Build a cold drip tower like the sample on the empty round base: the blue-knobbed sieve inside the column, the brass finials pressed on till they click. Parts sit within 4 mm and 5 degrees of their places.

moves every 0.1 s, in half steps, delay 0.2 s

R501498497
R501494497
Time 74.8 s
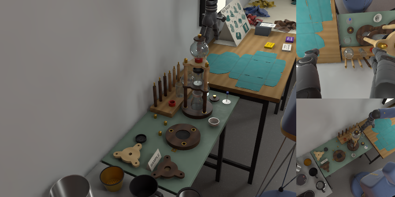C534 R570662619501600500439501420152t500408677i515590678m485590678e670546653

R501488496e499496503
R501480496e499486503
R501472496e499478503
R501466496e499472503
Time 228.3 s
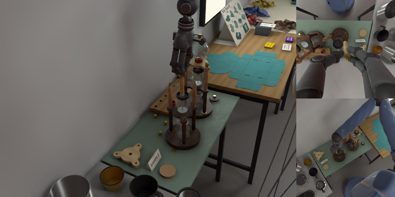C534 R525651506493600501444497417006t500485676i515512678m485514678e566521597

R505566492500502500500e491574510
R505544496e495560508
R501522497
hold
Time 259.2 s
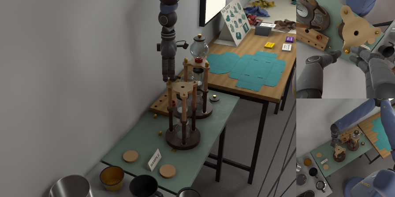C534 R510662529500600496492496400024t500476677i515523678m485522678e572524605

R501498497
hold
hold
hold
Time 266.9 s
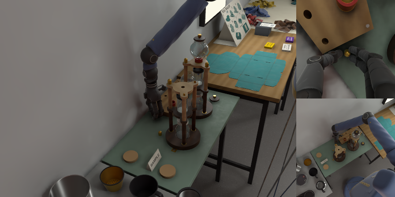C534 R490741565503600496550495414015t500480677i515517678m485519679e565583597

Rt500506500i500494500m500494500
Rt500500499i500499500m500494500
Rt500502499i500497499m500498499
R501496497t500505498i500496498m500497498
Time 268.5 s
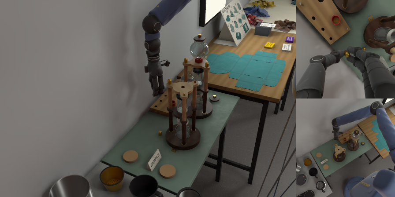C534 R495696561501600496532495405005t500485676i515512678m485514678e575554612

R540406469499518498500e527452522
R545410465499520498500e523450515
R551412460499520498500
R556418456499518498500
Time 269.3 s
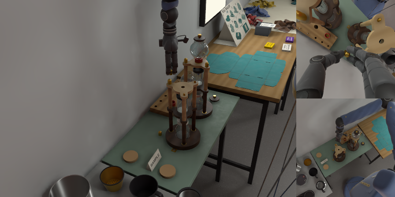C534 R516660545500600495505496400004t500486676i515511678m485514678e588535621

R578462440499514498500e510486503
R578480440499512496500e506498504
R566504448499508496500e498510501
R546524464499506498500
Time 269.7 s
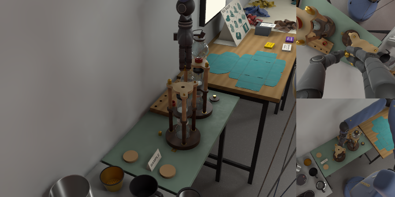C534 R533652534499600496494496400004t500486676i515511678m485513678e590530622

R524534478
R507532491
R501518497499500498500
R501506497
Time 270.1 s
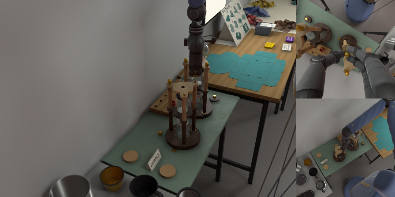C534 R539658529500600495491495400004t500486676i515511678m485513678e588535621

hold
hold
R502504495501500502500
R504510494
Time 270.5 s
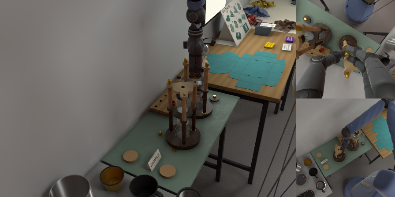C534 R539659529501600495491495400004t500486676i515511678m485513678e588536621

R505514496
R501514497
R501514497
R501512496
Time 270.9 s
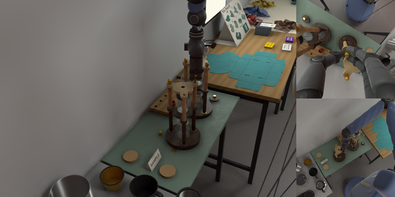C534 R539662529500600495491495400004t500486676i515511678m485513678e588538621

R501508496
hold
hold
R501496497t500505498i500497498m500495498
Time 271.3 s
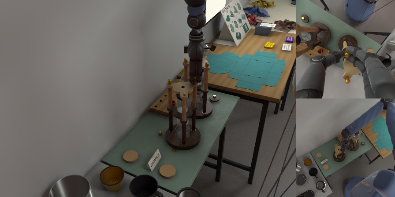C534 R539664529500600495491495400004t500486676i515511678m485513678e587540621

Rt500502500i500499500m500498500
Rt500499500i500501500m500501500
Rt500498500i500502500m500502500
R501494497t500497500i500503500m500503500
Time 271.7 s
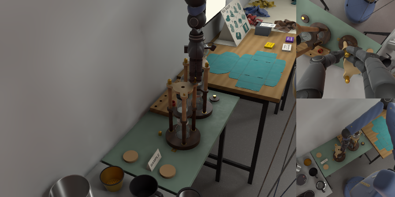C534 R539664529500600495491495400005t500485676i515512678m485514678e587540621

R501492497t500496500i500505500m500504500
R501482496t500493500i500511500m500508500
R502474495503500501500t500494500i500510500m500508500e501476497
R501472491506500500500i500506500m500504500e485460482
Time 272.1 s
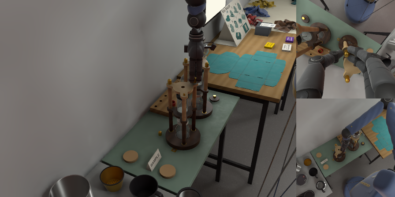C534 R539663529500600495491495400015t500480676i515517678m485519678e588539621

R499476485512500498500e463450462
R498480482518500498500e445440443
R497484480521500499500e439442433
R498490477521500499500e435448421
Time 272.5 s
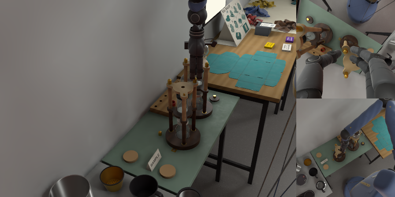C534 R539658527500600504492504400024t500476676i515523678m485523678e579528613

R499496479522500496500e435442415
R499504481522500496500e436458413
R499508481521500499500e440466411
R498508484516500498500e452468422
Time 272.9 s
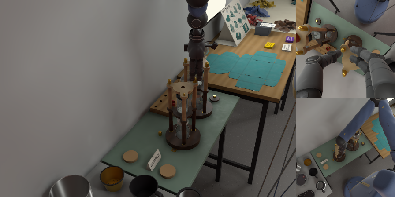C534 R539657524502598519492519402024t500476676i515523678m485523678e565516594

R500506487513500500500e465476440
Re485488469
hold
hold
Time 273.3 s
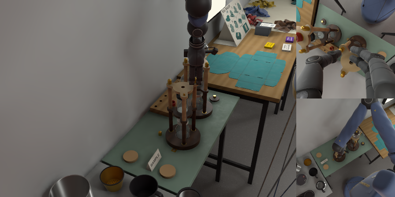C534 R538659522502596528492528404024t500476676i515523678m485523678e557511581

R501498497
hold
hold
hold
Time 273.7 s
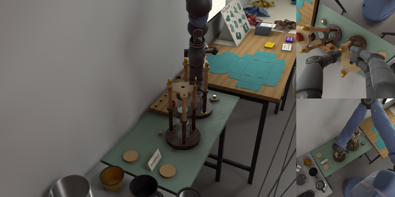C534 R538659522502596528492528404024t500476676i515523678m485523678e557510580

R501500496
hold
hold
hold
